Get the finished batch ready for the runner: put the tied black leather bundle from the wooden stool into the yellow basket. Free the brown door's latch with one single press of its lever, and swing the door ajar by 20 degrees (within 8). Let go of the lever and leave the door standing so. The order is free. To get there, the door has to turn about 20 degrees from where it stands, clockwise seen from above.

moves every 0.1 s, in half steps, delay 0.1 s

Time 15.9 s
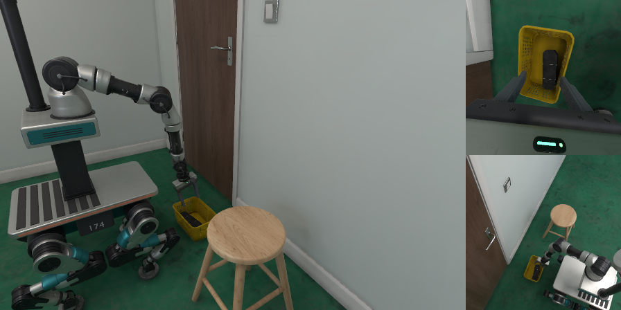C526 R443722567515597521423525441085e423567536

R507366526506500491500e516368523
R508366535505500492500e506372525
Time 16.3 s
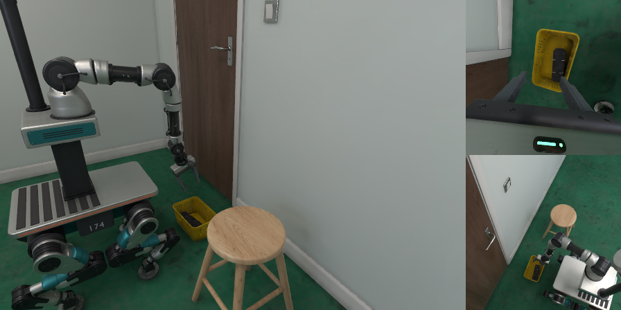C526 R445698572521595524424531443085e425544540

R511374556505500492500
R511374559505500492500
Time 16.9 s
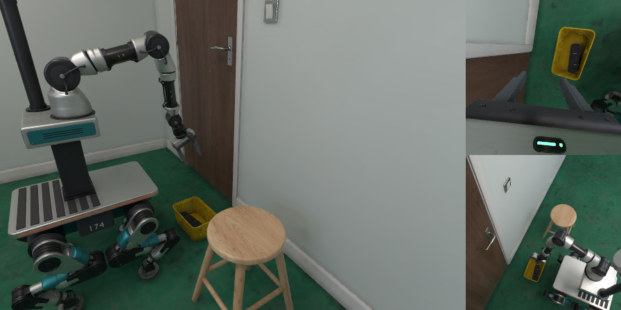C526 R447667586528592528427539444085e419519546

R512374558507500489500e436400526
R512374558506500487497e430404524
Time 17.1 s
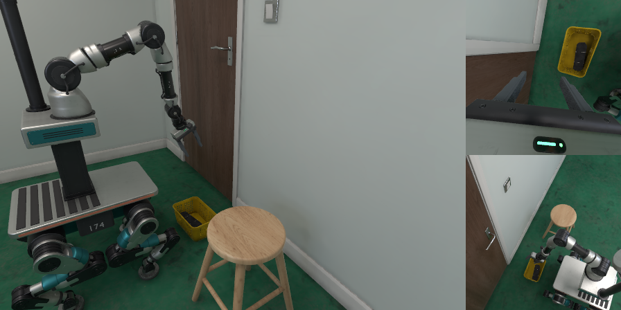C526 R449653593532590530429543445085e411505549

R512374558508502486500
R513372560508502483500
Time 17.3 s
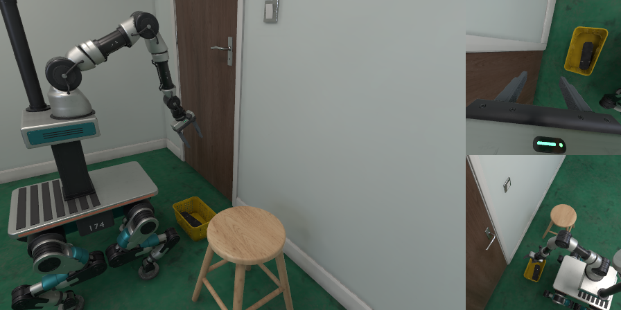C526 R449644597534588532430547446082e408501550

R513372560512502481500
R513372560512500478497
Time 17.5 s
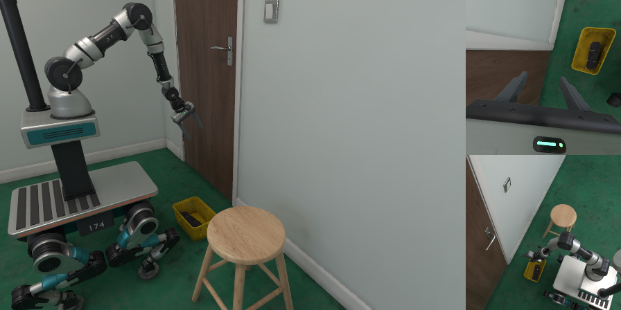C526 R451633602539586534432552448082e402493551

R515372559512500478500
R515370562513500475500
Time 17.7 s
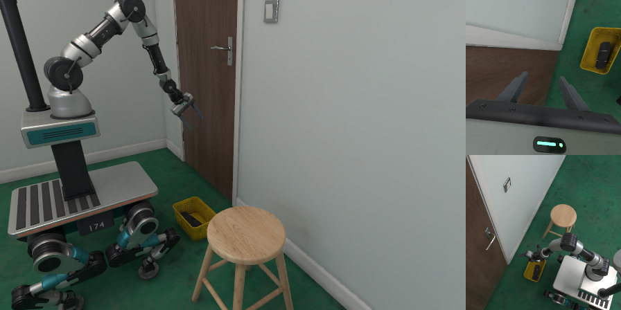C526 R452622607545581537436558450079e395486551

R515368562515500474500
R515368559515502472495
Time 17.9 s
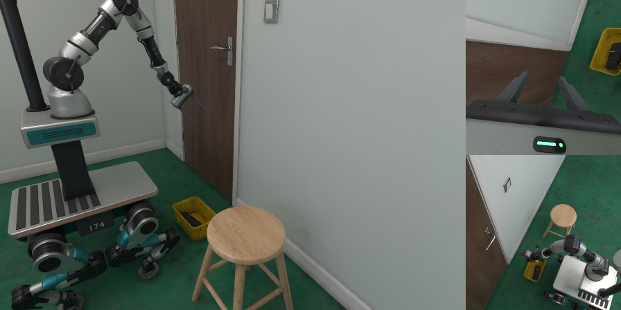C526 R453607614552575541442566453079e386478551

R515368559517502471500
R513368560518502468497e431464503
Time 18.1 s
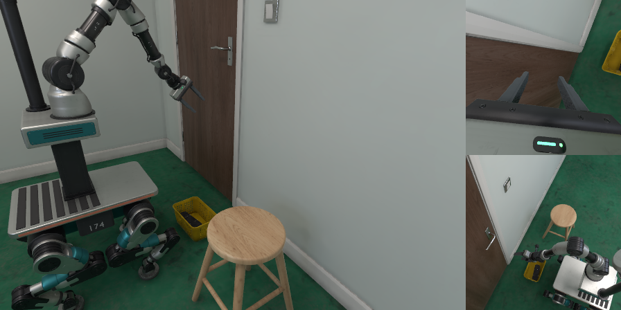C526 R455595619558568545447573457074e379474551

R515366559518502465500e438472503
R515364562520500464496e446476500
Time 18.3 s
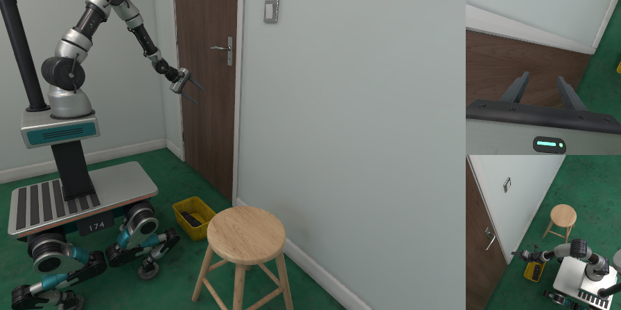C526 R456583625565559548455581462071e374471551

R515364559522500463500
R513364560522502463497
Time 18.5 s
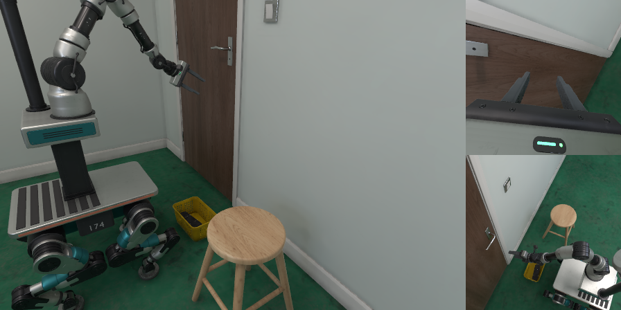C526 R457574629569551551462586465067e371470551

R512364558522502460500
R512362561522502460496
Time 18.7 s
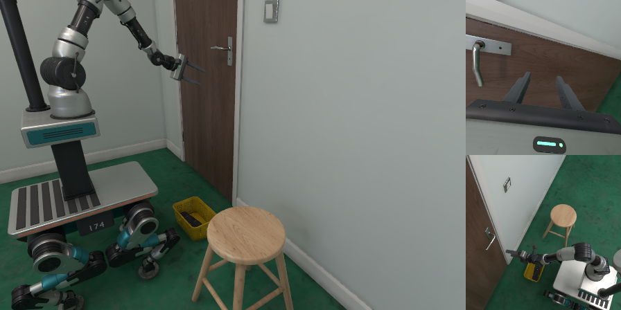C526 R458562634575540553472592472064e368469551

R511364556521502461500
R510368555520502464500
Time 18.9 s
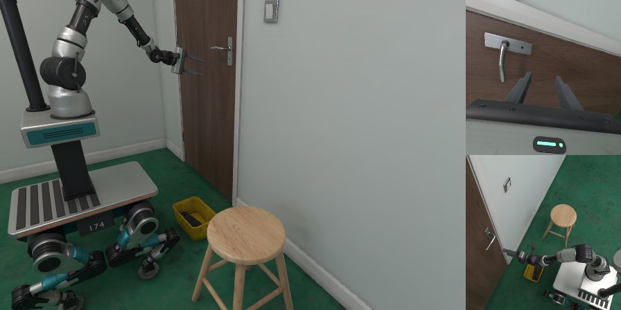C526 R459550639579527555483596478060e366468551

R509382549518500468500
R508402540515500472500
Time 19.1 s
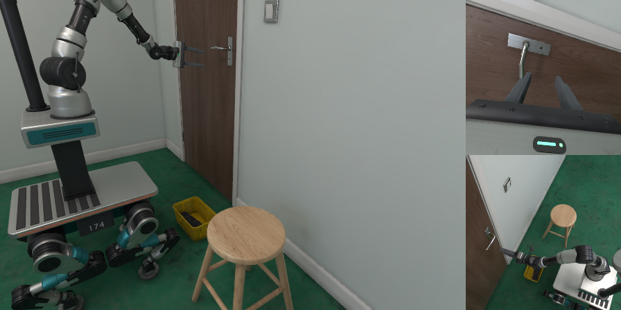C526 R460536645582512556495599485060e364468552

R505430530512500478500
R503454520508500486497
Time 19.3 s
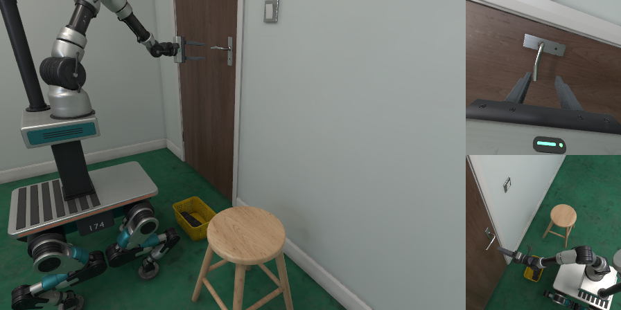C526 R461530647582506556501599488060e364468552

R501476509505500492500
hold
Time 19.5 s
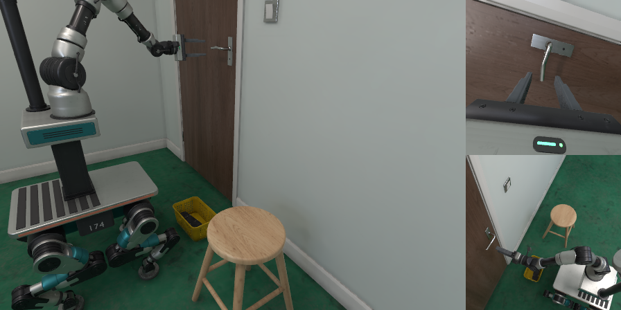C526 R461526649583501556505599490057e364469553

hold
hold
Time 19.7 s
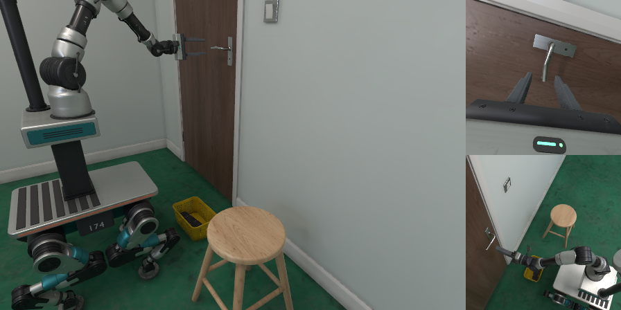C526 R461525649583500556506599491057e364469553

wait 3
R514500508500500500497
R530502519500500500489
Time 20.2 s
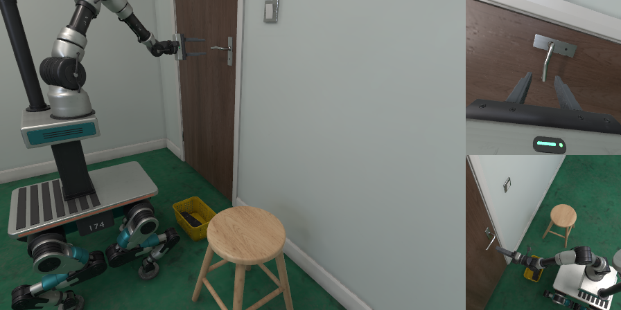C526 R461526649583500556506599491057e364469554

R559506539
R580508554501500502500
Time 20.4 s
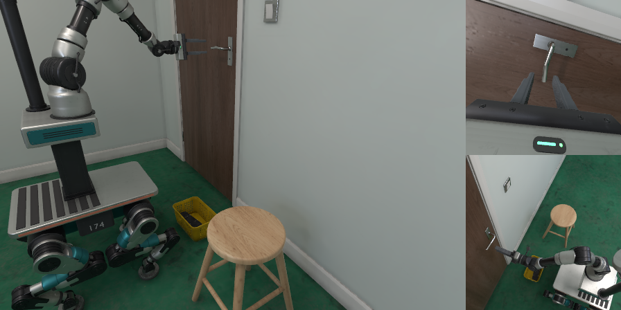C526 R463526650583500556506599491046e365470555

R588506559e539554549
R579504552e536552543
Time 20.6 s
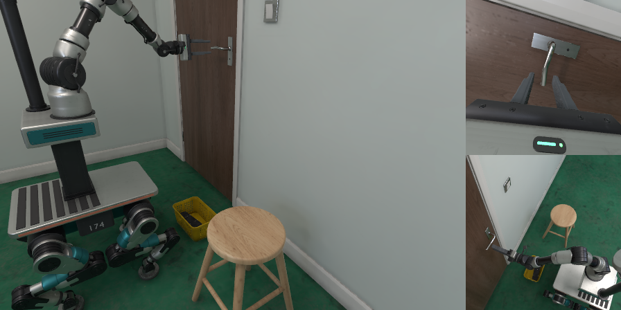C526 R469526655583500556506599491046e368474558

R556502541500500500500
R536500525500500500497
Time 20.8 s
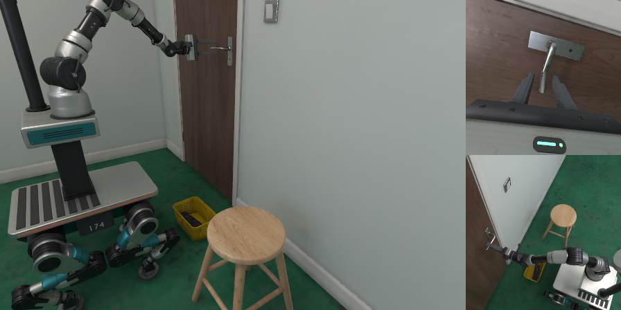C526 R477527660583500556505600492046e372479563

R517500513
hold
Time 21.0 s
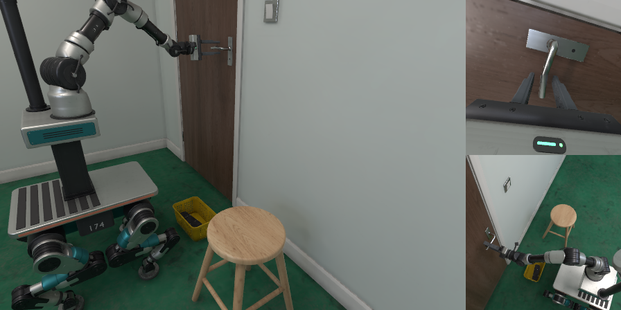C526 R481527663583500556505600492043e374482565

hold
R500500500500500500460
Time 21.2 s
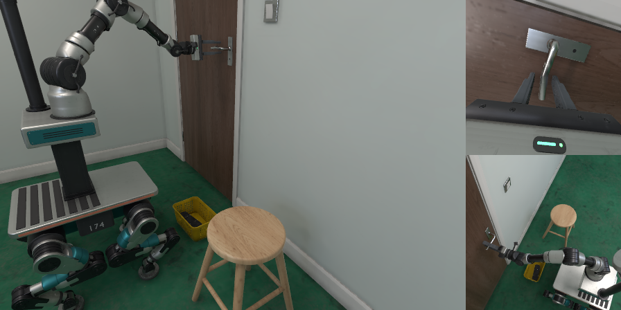C526 R482527663583500556505600492043e374482565

R500500500500500500460
R500500500500500500478
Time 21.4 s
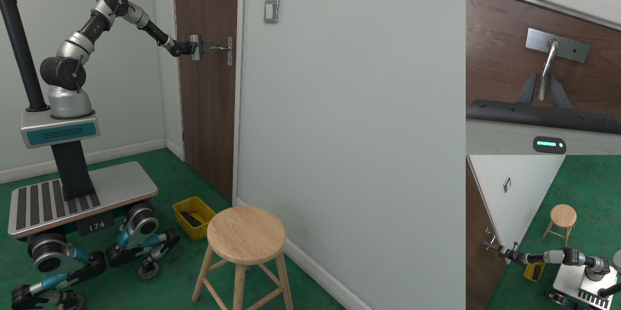C526 R482527663583500556505600492022e374482565

hold
hold
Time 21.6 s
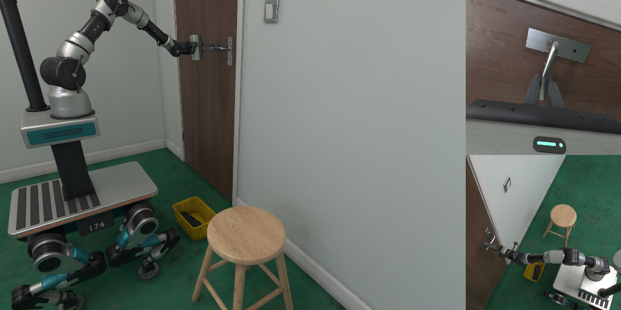C526 R482527663583500556506599491017e374482565

hold
R500508500491500494500
R500518500481500488500
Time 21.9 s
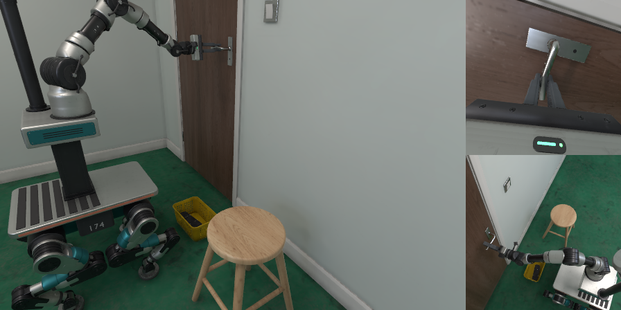C526 R482527663583500556506599490016e374482565

R502530499472500482500
R502536496466500479500
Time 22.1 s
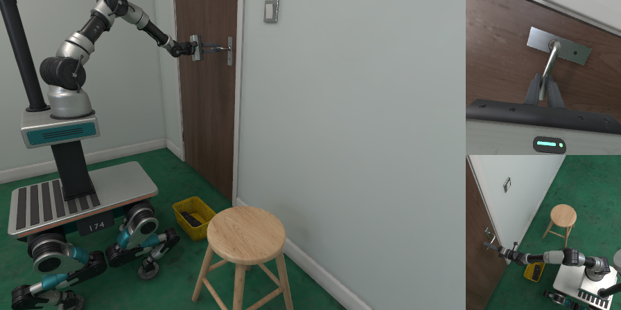C526 R482528663583500556513597481016e373483566

R504540495464500475500
R506540491461500475500
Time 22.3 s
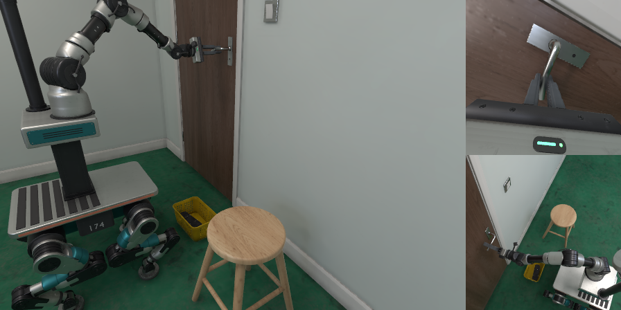C526 R482531663583500556518595473016e373484567

R507540489461500475500
R509540488461502475500
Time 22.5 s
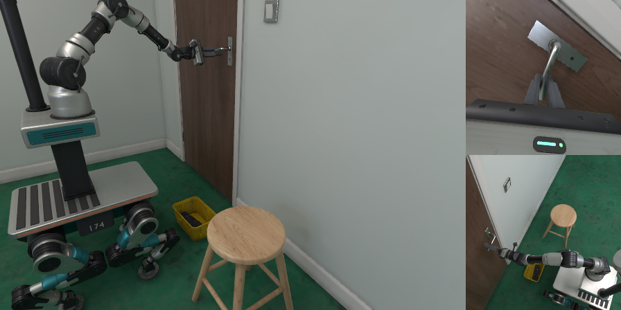C526 R482533662583500556526589462016e373485569

R511538484461502475500
R511536484463500474500
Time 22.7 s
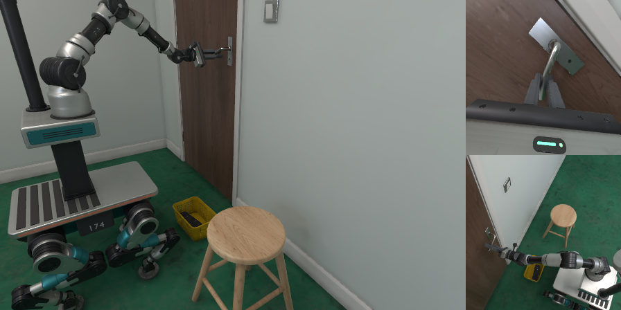C526 R483536661583500556533581452016e372486570

R511532484467500478500
R511528484472502482500
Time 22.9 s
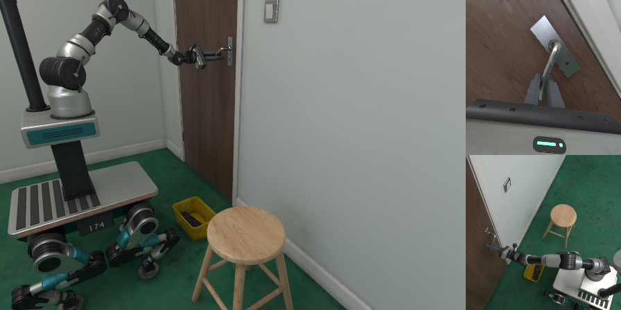C526 R484539660583500556539572443016e372488572

R502520485482502490500
R493514485492504495500
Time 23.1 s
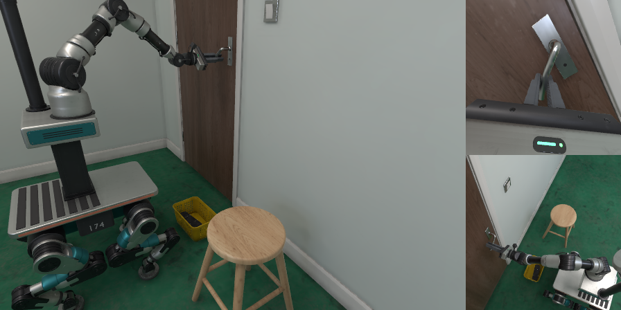C526 R484540659583499556543566438016e371489573

R487516480492506498500
R484516477
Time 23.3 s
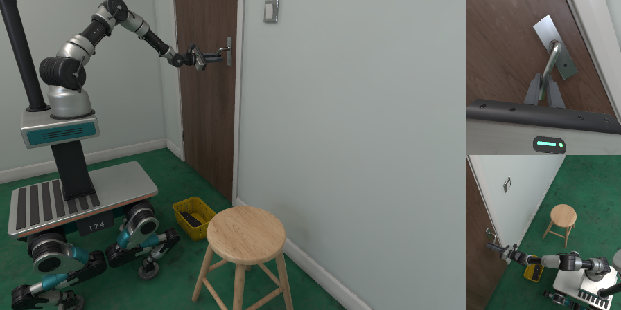C526 R483540658583499556542565437016e371489573

R481516477494506499500
R475514475497508499500
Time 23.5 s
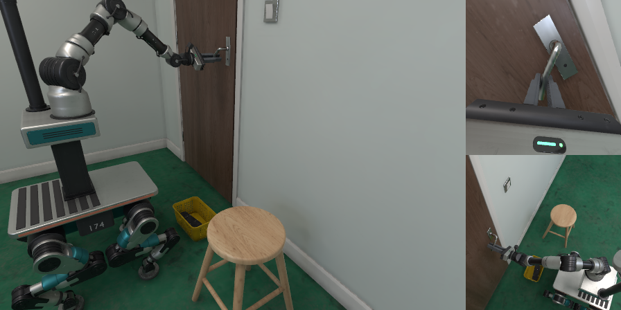C526 R481540657584499554542565436016e369488573

R467506478507508507500
R458498481521510515500
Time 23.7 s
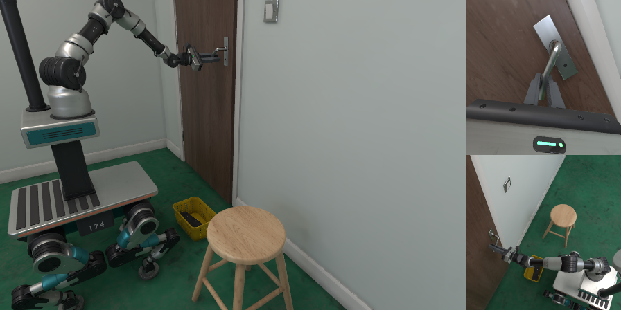C526 R478540655585499552539566436016e366485572

R448488485531510521500
R444482485538510524500e466470483
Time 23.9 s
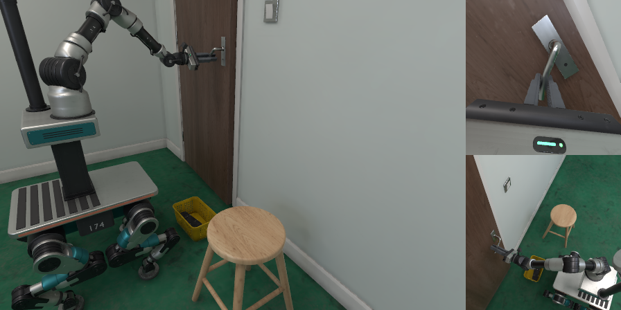C526 R473538654587500549534573441016e363483571

R441480485541510524500
R438478484542510523500
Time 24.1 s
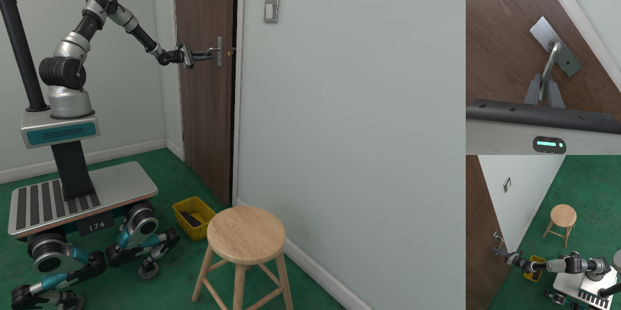C526 R469537653588500547529580447016e361481570

R437476482541510521500
R437478482540510520500
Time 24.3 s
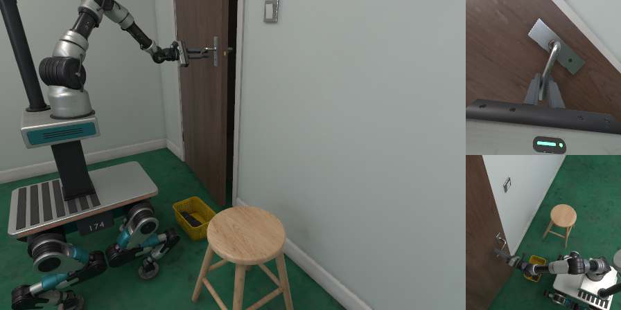C526 R464534651590500544521588457016e358479568

R441480480534510517500
R443486481529510513500
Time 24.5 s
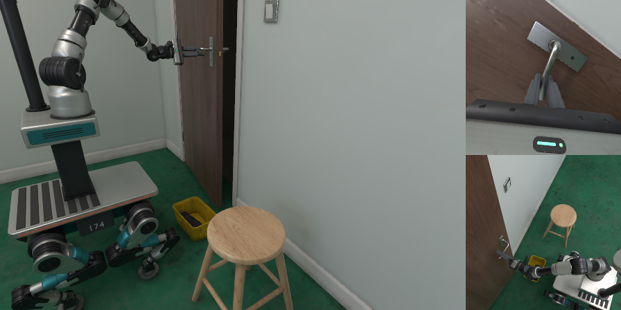C526 R458531650591500541515593467016e356476566

R449490482523510511500
R453492484520508509500
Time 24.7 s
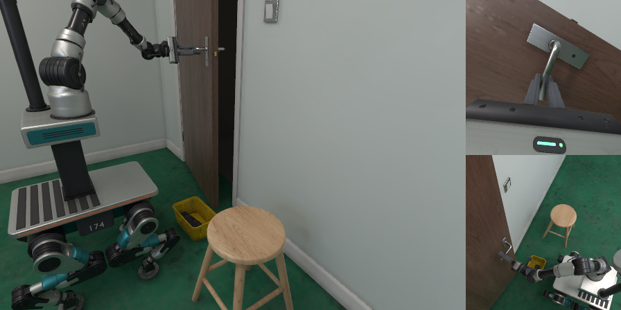C526 R453530648593500538511596474016e353474564

R459494487516508507500
R462496488513506506500
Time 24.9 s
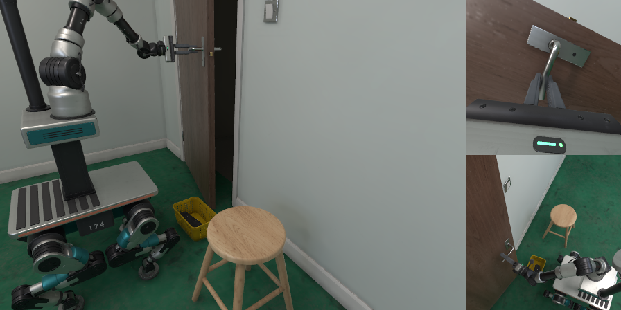C526 R448528646594500534508598479016e351472562

R468496489513506506500
R471496492513504506500
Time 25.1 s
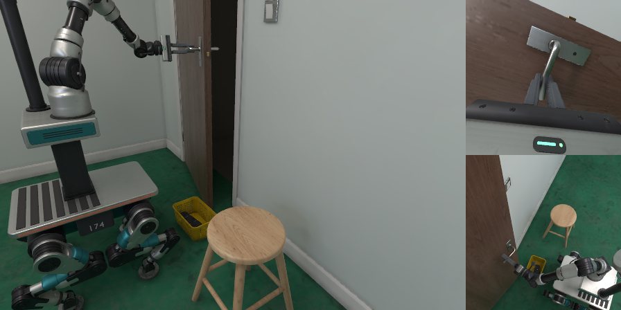C526 R445528646594500533506598482016e350471562

R477496493513504506500
R481496495512502504500
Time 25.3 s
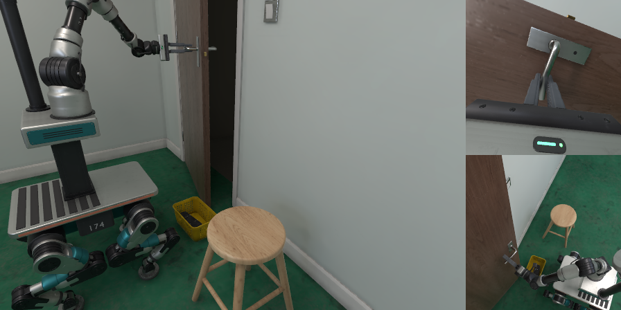C526 R443527645595500531505599485016e349471561

R486498497509502504500
hold
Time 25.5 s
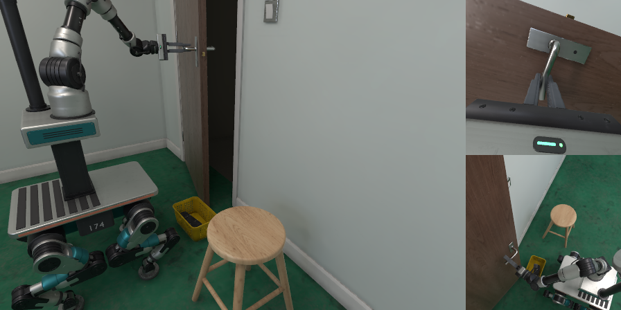C526 R441527644595500530504599487016e348470560

hold
hold
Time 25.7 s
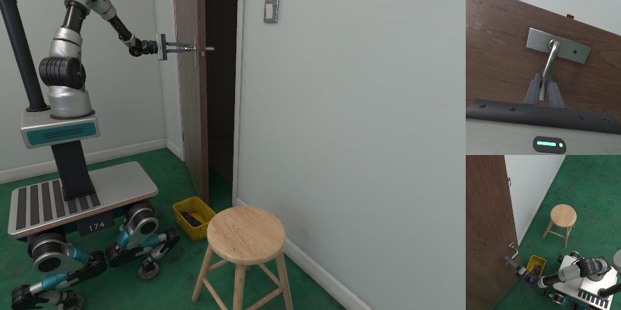C526 R441527644595500530503599488016e348470560

R500500500506498501540
R500500500506498501540
R500500500506500501539
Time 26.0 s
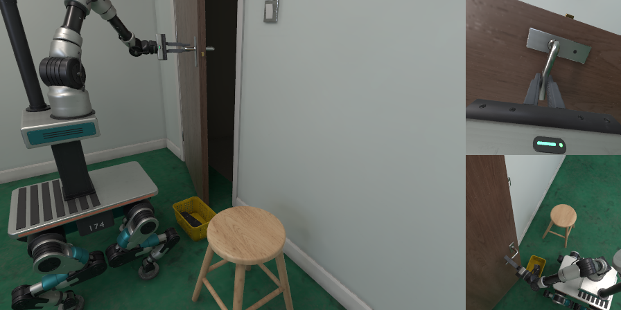C526 R441527644595500531503599489030e348470560

R500500500503500501500
R500500500500500500505
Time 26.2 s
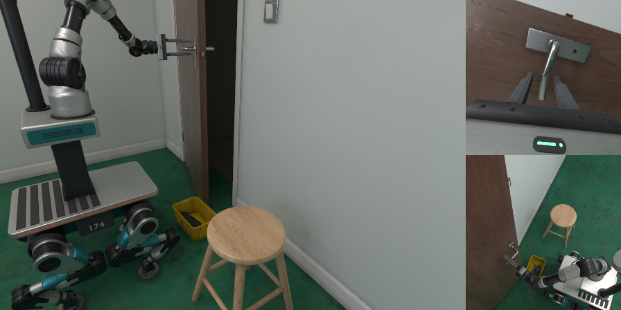C526 R441527644595500530503599490058e348470560

R491500496500500500500
R476500491500500500512
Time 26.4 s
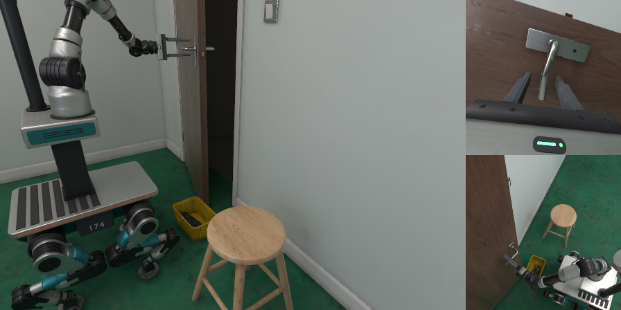C526 R441527644595500531503599490062e348470560

R448500485
R425500478500500500512
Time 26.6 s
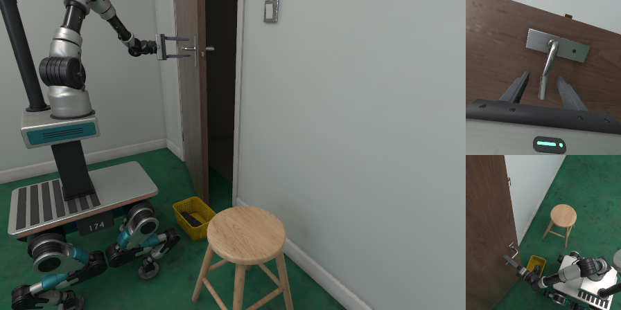C526 R439527644595500531503599490074e347470559

R409500471
R409500471500500500504
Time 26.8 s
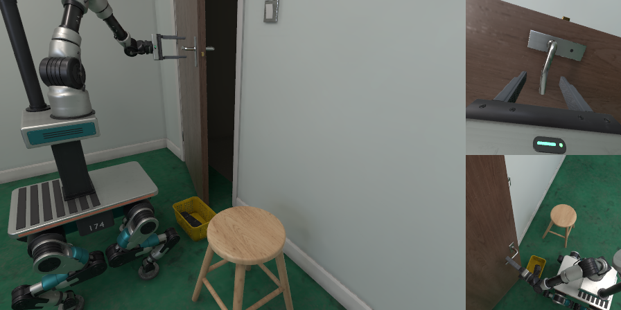C526 R433527642595500531503599490086e345468557

R427500477
R448500485
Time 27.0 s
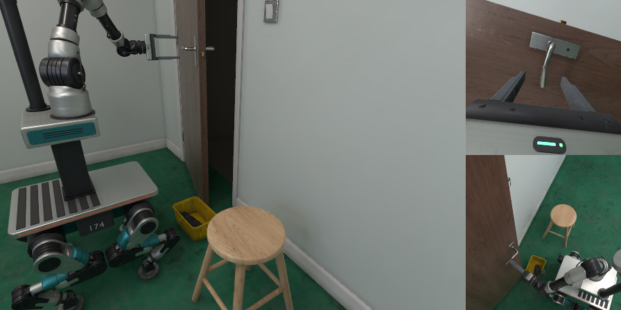C526 R425527639595500531503599490090e343466555

R473500491
hold
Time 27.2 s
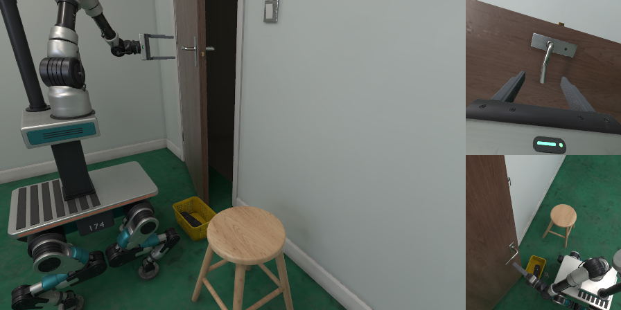C526 R419527637595500531503599490090e341465553

hold
hold
